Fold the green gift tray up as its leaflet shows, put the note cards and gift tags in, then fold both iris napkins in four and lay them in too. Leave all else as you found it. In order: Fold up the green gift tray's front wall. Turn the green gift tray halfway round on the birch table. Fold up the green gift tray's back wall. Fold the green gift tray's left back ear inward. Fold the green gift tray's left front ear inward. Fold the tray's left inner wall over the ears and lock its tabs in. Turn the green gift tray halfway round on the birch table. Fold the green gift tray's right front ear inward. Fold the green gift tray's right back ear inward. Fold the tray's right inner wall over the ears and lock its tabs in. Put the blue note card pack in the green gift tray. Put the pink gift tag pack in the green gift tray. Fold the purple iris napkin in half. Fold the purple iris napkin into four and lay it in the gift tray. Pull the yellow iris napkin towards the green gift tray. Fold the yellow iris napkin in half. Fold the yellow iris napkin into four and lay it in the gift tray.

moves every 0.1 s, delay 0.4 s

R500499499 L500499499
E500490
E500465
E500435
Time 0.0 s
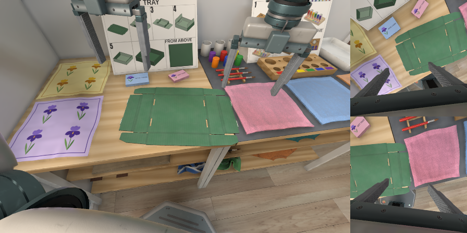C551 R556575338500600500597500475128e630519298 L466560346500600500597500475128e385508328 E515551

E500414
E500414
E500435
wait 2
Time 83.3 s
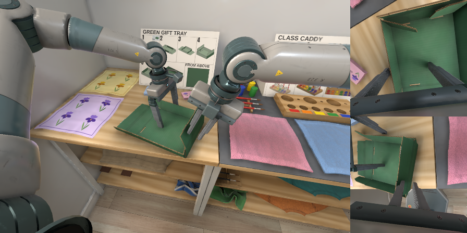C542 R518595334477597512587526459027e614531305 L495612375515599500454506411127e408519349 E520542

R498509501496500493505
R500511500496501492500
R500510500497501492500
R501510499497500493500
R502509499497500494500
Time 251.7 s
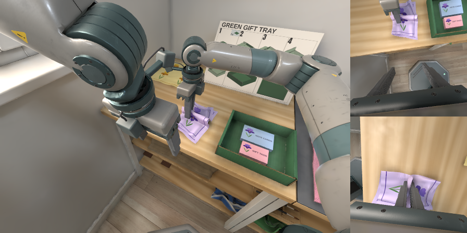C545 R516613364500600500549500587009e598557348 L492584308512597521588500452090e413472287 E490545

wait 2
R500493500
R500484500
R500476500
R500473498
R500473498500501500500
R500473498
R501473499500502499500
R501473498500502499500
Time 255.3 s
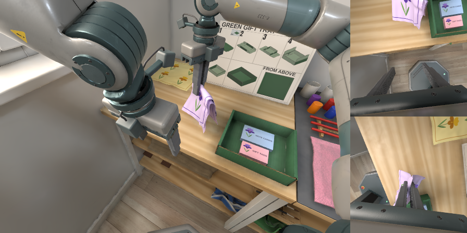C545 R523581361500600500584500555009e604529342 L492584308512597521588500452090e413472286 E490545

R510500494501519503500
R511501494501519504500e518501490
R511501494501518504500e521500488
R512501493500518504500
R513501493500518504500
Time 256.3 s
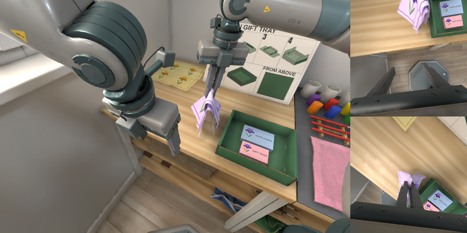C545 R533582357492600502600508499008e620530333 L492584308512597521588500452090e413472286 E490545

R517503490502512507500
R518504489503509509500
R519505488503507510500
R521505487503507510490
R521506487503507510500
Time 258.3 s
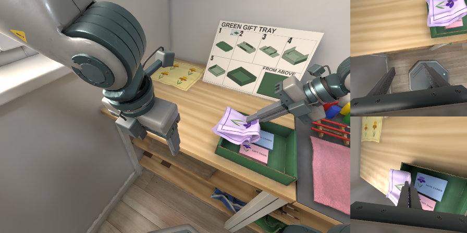C545 R567597339449581528574558466003e666555265 L492584309512597521588500452090e412472287 E490545

R520512488502501502500
R519511488501501502500
R513507491
hold
hold
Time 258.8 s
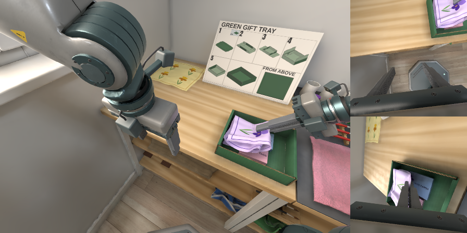C545 R576603335443576531569565469003e668557247 L492584309512597521588500452090e412472287 E490545

hold
hold
R498497500501500500512
R496496500501500500523
R495495501
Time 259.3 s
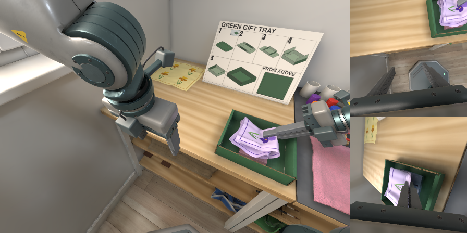C545 R580606332442575532568566469003e667557241 L492584309512597521588500452090e412472287 E490545

R495495501
R498495500
R501494498
R504492496
R506489495
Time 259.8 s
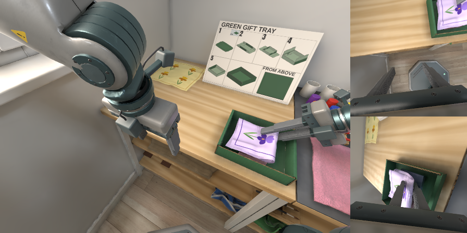C545 R579605333442575532568566469026e668557242 L492584309512597521588500452090e412472287 E490545

R509487494
R511485493e498505490
R512483492
R513481491
R513480491
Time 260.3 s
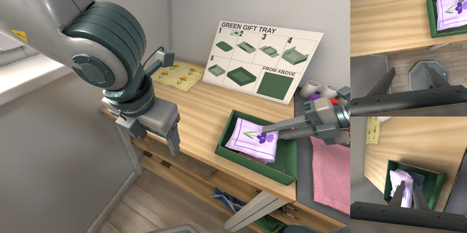C545 R580601332442575532568566469026e667557240 L492584309512597521588500452090e412472287 E490545

R513480491499499500500
R508484492497500496500
R503489494495500492500
R498492495494500490500
R498493496494501489500
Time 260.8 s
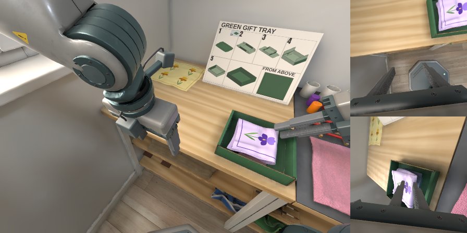C545 R587594329442575532568566469026e667559234 L492584309512597521588500452090e412472287 E490545

R498493495494501489500
R498494495494501489500
R498495496
R498497498498500496500
R499498498499500499500
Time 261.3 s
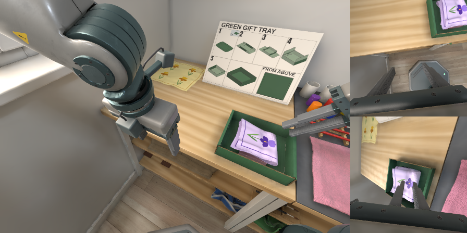C545 R588590326452584526576555464026e668556243 L492584309512597521588500452090e413472287 E490545

hold
hold
R487494511498500496506
R475489523495501492512
R466486532493501489500
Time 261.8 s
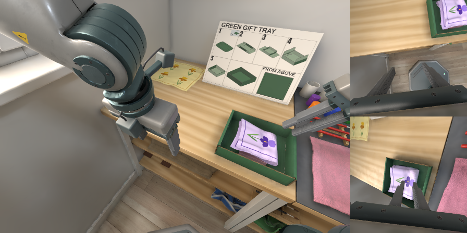C545 R588588325460589522580546461026e668555249 L492584309512597521588500452090e413472287 E490545

R465486534493501489507
R466486533494501489500
R467488533494501489506
R467492533494502489500e459485577
R467495535495502490507
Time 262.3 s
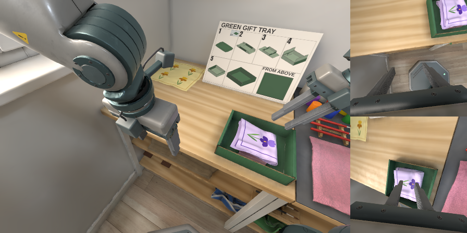C545 R579585334468593517583536457045e663551279 L492584309512597521588500452090e413472287 E490545

R467497536498501491500
R467499537499500493507
R467501538500500495500
R467502538501500496507
R467503539501500495500e459495537
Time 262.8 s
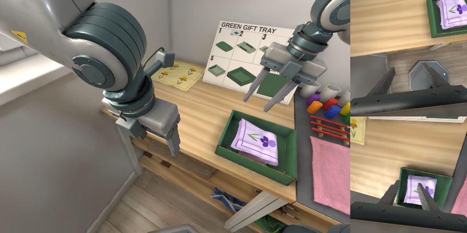C545 R566581348483598508586519453058e648546308 L492584309512597521588500452090e413472287 E490545

R467503539501500495507e458493534
R467504539501500495500e456492532
R467504539501500496506e457485527
R467504539501500496500e456485525
R468504540501501495504e454489524
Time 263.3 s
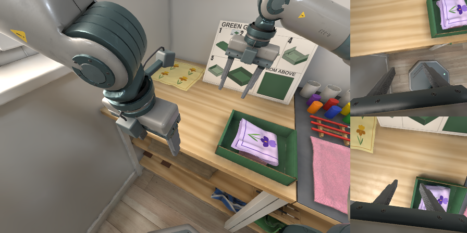C545 R550582367493600507588509453079e625542331 L492584308512597521588500452090e413472286 E490545

R468505539501500495500e452494523
R468506539501500496504
R468507539502500497500
R468508540503500498503
R468512541503500498500
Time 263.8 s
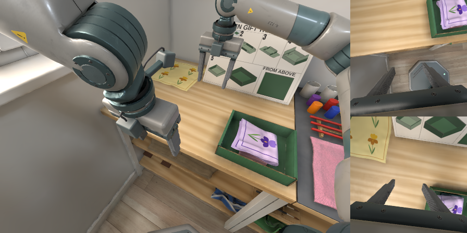C545 R535585385501600506588502452089e605537343 L492584308512597521588500452090e413472286 E490545

R467515541503500499503
R468518541503500499500
R469520539504500499500
R472523536
R475526532503500499500
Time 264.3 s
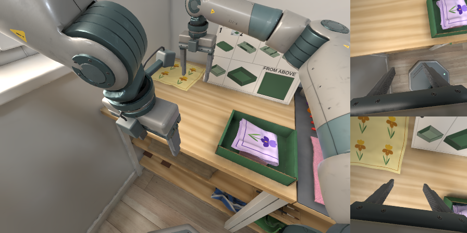C545 R522588401505600507588499452096e587537349 L492583308512597521588500452090e413472286 E490545

R478533527
R482537520
R489528512
R496513505
R500502501
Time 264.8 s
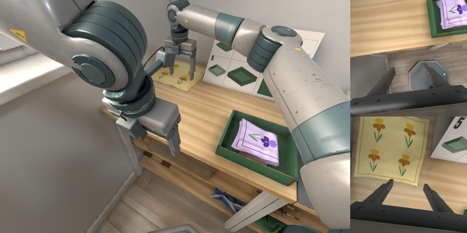C545 R507599420508599510588498452099e561543353 L492583308512597521588500452090e413472286 E490545

hold
hold
R500502500
R501504501
R501506501
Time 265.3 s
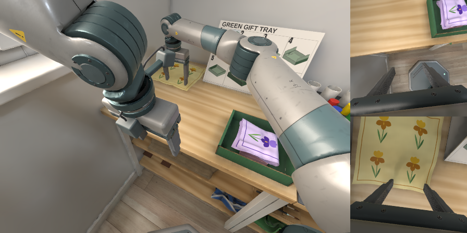C545 R503608424508599511588499452099e556547354 L492583308512597521588500452090e413472286 E490545

R501506501
R501506501
R502506501
hold
hold
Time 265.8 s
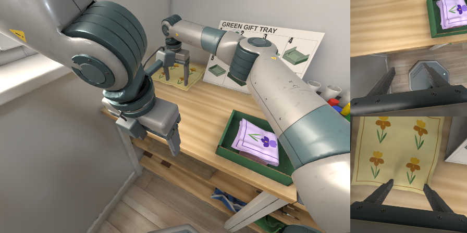C545 R504610425507599511588499452099e556548354 L492583308512597521588500452090e413472286 E490545

hold
hold
hold
hold
R500500499
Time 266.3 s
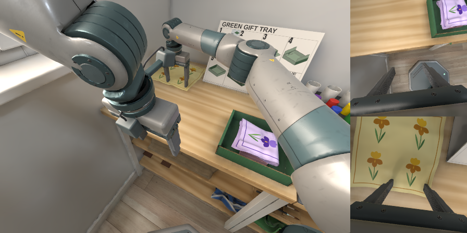C545 R504612425507599511588499452099e556549354 L492583308512597521588500452090e413472286 E490545

R500501499
R500502499
hold
R501502499
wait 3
R500502499
hold
hold
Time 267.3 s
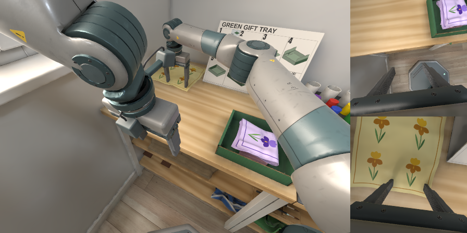C545 R504613426507599512588500452099e556549354 L492583308512597521588500452090e413472286 E490545

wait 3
R500502499501500500500
R499502496
R496502491
R493502486
R491503483
R491503483
R491504483
R490504483
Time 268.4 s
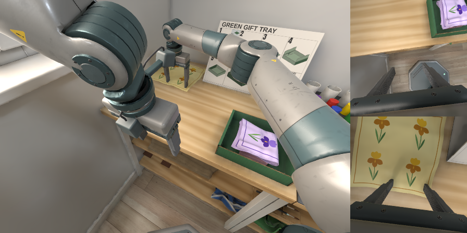C545 R503613424507599513588500452099e558549354 L492584308512597521588500452090e413472286 E490545

R490504483
R490505483
R490505482
R490505482
R490505482
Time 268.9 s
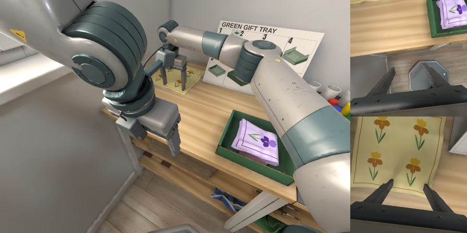C545 R499613417507599513588500452099e560549354 L492583308512597521588500452090e413472286 E490545

R491505482
R491505482
R491504482
R491505482
R492505482
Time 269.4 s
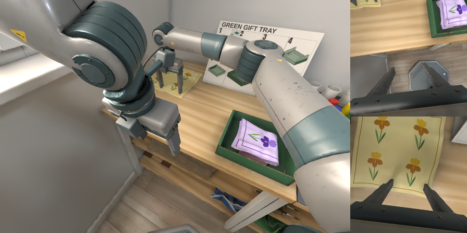C545 R495613410507599513588500452099e561549354 L492584308512597521588500452090e413472287 E490545

R493505482
R493504482
R494505482
R494504481
R494505481
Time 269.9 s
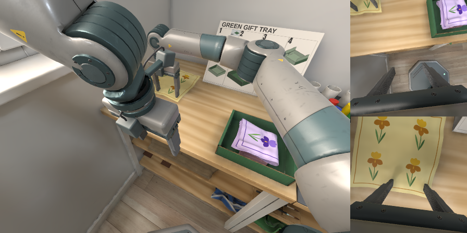C545 R492613403507599513588500452099e562549354 L492583308512597521588500452090e413472287 E490545

R494505481
R495504481
R495504481
R495505481
R495505480
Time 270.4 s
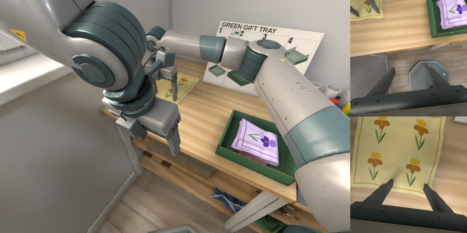C545 R489613396507599513588500452099e563549354 L492583308512597521588500452090e413472287 E490545

R496504480
R496505480
R496505481
R497505480
R497505480
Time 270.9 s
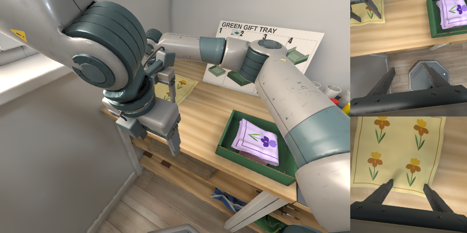C545 R487613388507599513588500452099e564549354 L492583308512597521588500452090e413472287 E490545

R497504480
R497504480
R498505479
R499505479
R499504479
